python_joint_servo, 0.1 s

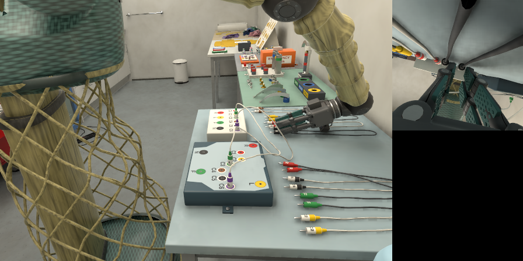R joints 77 17 47 52 -23 -102 34, 674 -133 32, -89 27 -36, -29 -96 0, 19. Torso joints 823. Base. Camera 290 -896 424, 10 90 -43, 99 -15 -7
arm.servo_j([1.349, 0.303, 0.828, 0.913, -0.405, -1.782, 0.586])
arm.gripper.move(0.019)
torso.move(0.823)
base.move(0.000, 0.000, 0.000)

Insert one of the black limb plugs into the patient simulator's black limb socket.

arm.servo_j([1.344, 0.300, 0.827, 0.905, -0.405, -1.782, 0.582])
